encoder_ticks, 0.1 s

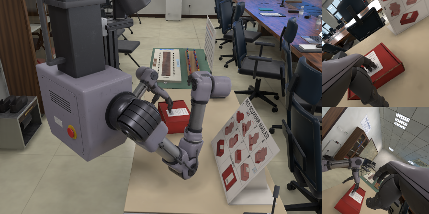R joints 32 1 138 59 -102 -9, 469 -79 1130, 28 50 -82, 41 71 57, 50, tips 15 14 125, 23 79 125, 5 80 126, -14 79 122, -35 80 109. L joints 30 -3 99 14 -103 -27, 564 211 885, -10 6 -99, -82 56 12, 93, tips 15 7 124, 25 -100 125, 5 -101 125, -16 -101 122, -38 -96 106. Torso joints 395. Base. Camera -451 -788 1664, 63 62 -47, 70 -71 1
2411,2056,3614,2715,884,1948,50,15,14,125,23,79,125,5,80,126,-14,79,122,-35,80,109,2385,2019,3179,2211,879,1743,93,15,7,124,25,-100,125,5,-101,125,-16,-101,122,-38,-96,106,395,0,0,2048

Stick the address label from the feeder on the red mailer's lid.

2411,2054,3615,2713,883,1947,50,15,14,125,23,79,125,5,80,126,-14,79,122,-35,80,109,2408,2062,3218,2258,818,1770,93,15,7,124,25,-101,125,5,-101,126,-15,-101,122,-38,-98,105,396,0,0,2048
